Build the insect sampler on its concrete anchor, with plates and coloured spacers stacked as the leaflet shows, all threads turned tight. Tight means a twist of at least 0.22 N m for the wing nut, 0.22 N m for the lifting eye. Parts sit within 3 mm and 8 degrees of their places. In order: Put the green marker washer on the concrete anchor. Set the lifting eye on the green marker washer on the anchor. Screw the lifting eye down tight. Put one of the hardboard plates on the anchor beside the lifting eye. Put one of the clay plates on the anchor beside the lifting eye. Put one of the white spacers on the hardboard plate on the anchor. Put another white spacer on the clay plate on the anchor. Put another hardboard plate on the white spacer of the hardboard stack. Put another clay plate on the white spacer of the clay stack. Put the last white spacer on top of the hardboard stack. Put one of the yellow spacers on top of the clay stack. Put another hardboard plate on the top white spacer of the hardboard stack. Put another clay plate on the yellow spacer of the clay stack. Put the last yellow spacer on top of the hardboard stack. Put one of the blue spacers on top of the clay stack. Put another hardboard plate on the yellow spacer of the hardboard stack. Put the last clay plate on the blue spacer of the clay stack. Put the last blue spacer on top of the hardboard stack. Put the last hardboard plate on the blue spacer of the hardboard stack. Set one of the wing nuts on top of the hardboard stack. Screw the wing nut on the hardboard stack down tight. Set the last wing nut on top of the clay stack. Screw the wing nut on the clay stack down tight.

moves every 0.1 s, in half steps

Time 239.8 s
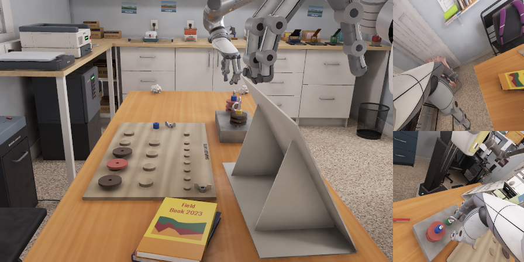C520 R530569578500600501545500411035t514525634i525576636m507577636r489543571e593481599 L531518348500600500596500529104t509510633i525388635m506387635r489387631e619512312

R422476428500530500500t498490500i500511500m500511500
R420492425499532501500t498489500i500511500m500511500e446508479
R418498423499532501500t498490500i500510500m500510500
R420502425499532501500
R420510425500532503500
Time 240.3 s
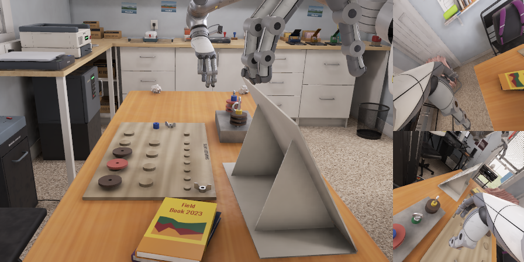C520 R511567560501600500521500402063t512511634i525591636m507591636r489543571e580483594 L531518348500600500596500529104t509510633i525388635m506387635r489387631e619512312

R420516425500532503500
R421522426500532503500
R424528426500532503500e436518461
R422532428500532503500e437516455
R422532428500532503500e437520452
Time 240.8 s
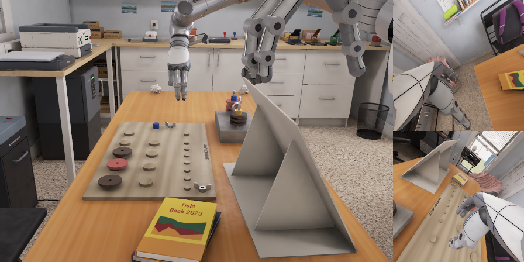C520 R488575539502600500490500401065t512510634i525591636m507592636r489543571e564487584 L531518348500600500596500529104t509510633i525388635m506387635r489387631e619512312

R422532428500530503500e438522448
R424532429500530503500e437524444
R425534428500532503500e439524440
R422534428501532504500e442524434
R422532428501530504500e441526427
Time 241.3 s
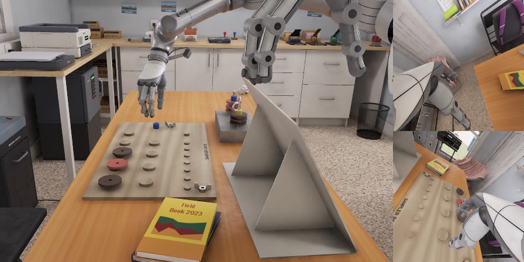C520 R467584521502600500463501407065t512510634i525591636m507592636r489543571e549493570 L531518348500600500596500529104t509510633i525388635m506387635r489387631e619512312

R422532428501530504500e444528421
R424532429501532504500e444530416
R428536433501530504500e447534410
R436538439501526504500e453538410
R452538454500520503500e466544428
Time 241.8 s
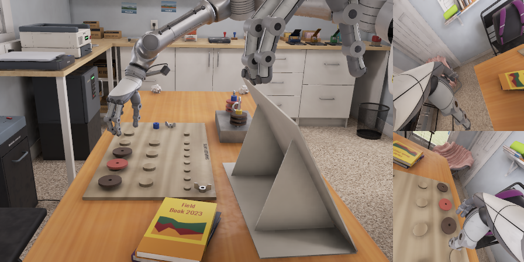C520 R448593503501600500441501419065t512510634i525591636m507592636r489543571e536500549 L531518348500600500596500529104t509510633i525388635m506387635r489387631e619512312

R475536476e481540453
R492526494501504504500
R501512501
hold
hold
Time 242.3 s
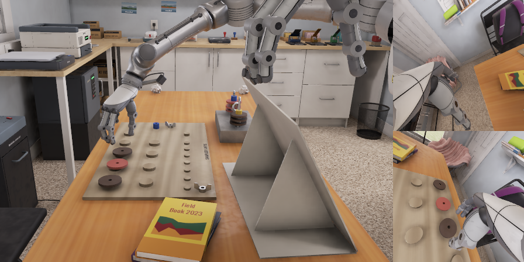C520 R446597502500600500439500421065t512510634i525591636m507592636r489543571e534505543 L531518348500600500596500529104t509510633i525388635m506387635r489387631e620512312

R501498499500500500500
hold
hold
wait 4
R504496502
hold
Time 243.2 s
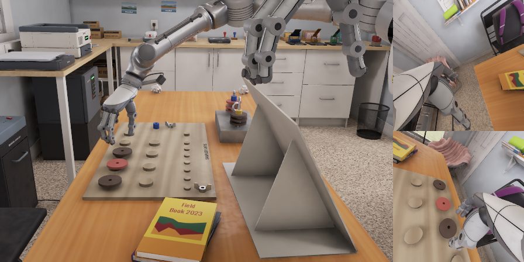C520 R446598502500600500439500421065t512510634i525591636m507592636r489543571e534505543 L531518348500600500596500529104t509510633i525388635m506387635r489387631e620512312

hold
hold
R504514496
R505532493
R505540493
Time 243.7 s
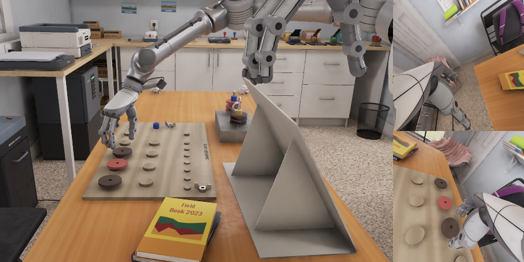C520 R446602501500600500439500421065t512510634i525591636m507592636r489543571e533507542 L531518348500600500596500529104t509510633i525388635m506387635r489387631e620512312

R503536494
R504530499
R504524499
R504512502
hold
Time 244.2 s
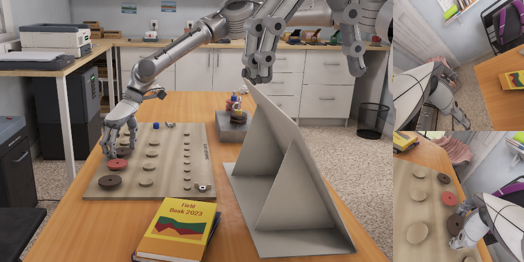C520 R446609500500600500439500421065t512510634i525591636m507592636r489543571e533514541 L531518348500600500596500529104t509510633i525388635m506387635r489387631e620512312

hold
Rt500501500i500499500m500498500
R503498500t501504500i500495500m500494500
Rt501507500i500492500m500491500
Rt502510500i500490500m500490500
Rt502510500i500489500m500489500
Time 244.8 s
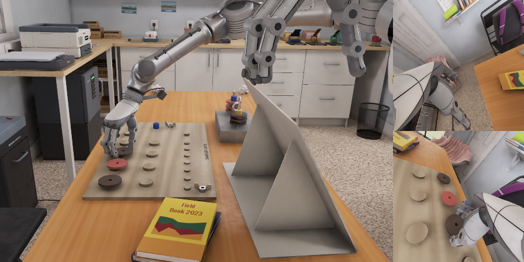C520 R446609500500600500439500421051t513516635i526584636m507583636r489543571e533514541 L531518348500600500596500529104t509510633i525388635m506387635r489387631e620512312

Rt500500499i500499499m500499499
Rt500506499i500498499m500499498r500500499
Rt501513498i499496499m500497498r500500497
Rt501515498i499494500m500495499
Rt501514498i499493499m500494499r500500497
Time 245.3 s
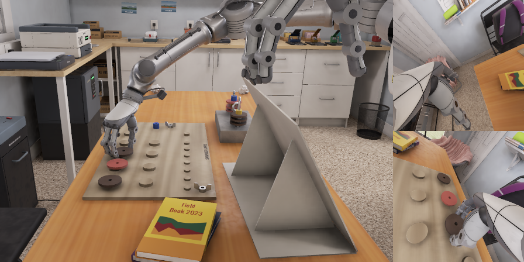C520 R446609500500600500439500421049t513517634i526584636m507582635r489543568e533514541 L531518348500600500596500529104t509510633i525388635m506387635r489387631e620512312

Rt501514498i499490499m500492499r500500497
Rt501514498r500500497
Rt501514498r500500497
R503494500t501515498m500493498r500501497
R501484499t501515498r500501497
